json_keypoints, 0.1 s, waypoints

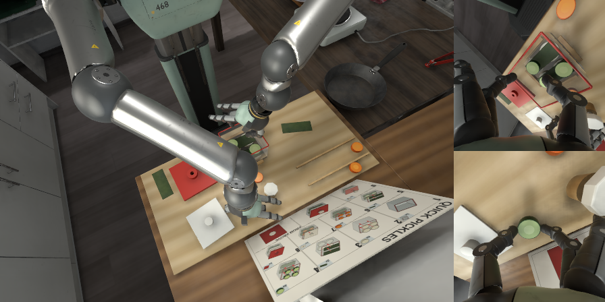R 644 -86 32, 1 3 -100, 45 89 3, 37, tips 0 -29 145, 23 100 131, 0 26 146, -23 100 132. L 428 13 137, -32 -23 -92, 74 54 -40, 43, tips 0 31 145, 23 -97 134, 0 -29 147, -23 -97 134. Base. Camera 777 -138 761, -43 11 -90, 44 89 -10
{"right": {"points": [643.1, -90.2, 152.0, 631.1, -112.0, 31.2, 657.2, -60.9, 33.0], "thumb": [0.0, -29.0, 145.1], "index": [23.0, 99.9, 131.3], "middle": [0.0, 26.2, 146.4], "ring": [-23.0, 99.6, 131.6]}, "left": {"points": [466.5, 40.5, 247.2, 450.9, 29.8, 124.7, 404.4, -4.0, 149.5], "thumb": [0.0, 31.1, 145.0], "index": [23.0, -97.3, 133.8], "middle": [0.0, -29.3, 147.0], "ring": [-23.0, -97.3, 133.8]}, "base": [0.0, 0.0, 0.000]}

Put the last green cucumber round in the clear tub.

{"right": {"points": [642.7, -91.6, 162.0, 634.3, -105.3, 41.1, 654.0, -67.6, 43.0], "thumb": [0.0, -24.0, 144.2], "index": [23.0, 94.0, 135.7], "middle": [0.0, 19.8, 145.5], "ring": [-23.0, 93.8, 136.5]}, "left": {"points": [472.1, 69.0, 280.6, 463.4, 65.5, 156.9, 409.3, 40.8, 177.3], "thumb": [0.0, 31.7, 145.0], "index": [23.0, -100.5, 130.8], "middle": [0.0, -29.9, 147.0], "ring": [-23.0, -100.5, 130.8]}, "base": [-0.4, -0.2, 0.000]}
